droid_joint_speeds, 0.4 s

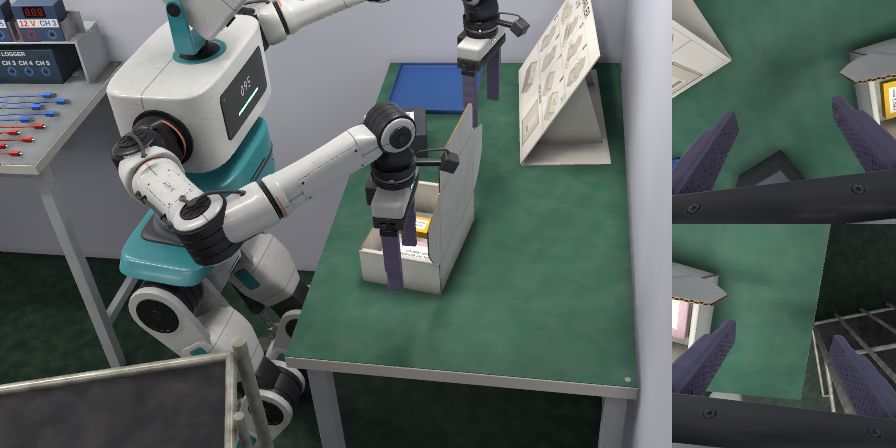R joints 101 46 -84 86 -83 104 -140, 506 -273 190, 0 0 -100, 3 -100 0, 100. L joints 103 31 -90 69 -82 101 -155, 559 215 191, 0 0 -100, -25 -97 0, 100. Torso joints 303. Base. Camera 814 -1303 1118, -29 73 -61, 95 28 -12

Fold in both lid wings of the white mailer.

[-0.02, -0.33, 0.02, -0.20, -0.02, -0.02, -0.26, 0.24, -0.01, -0.25, 0.03, -0.04, -0.05, -0.06, -0.19, 0.25, 0.000, 0.000, 0.000, 0.000]
